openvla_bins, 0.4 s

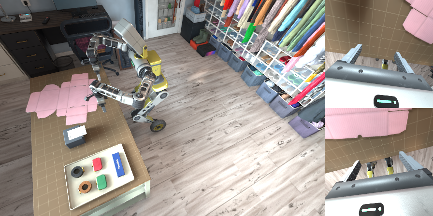R -551 -288 1379, -6 60 80, -40 -75 53, 110. L -438 -17 1188, -6 60 80, -40 -75 53, 93. Base. Camera 1104, 6 -60 -80

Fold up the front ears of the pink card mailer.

89 117 174 127 137 140 93 83 134 158 128 137 140 92 128 128 128
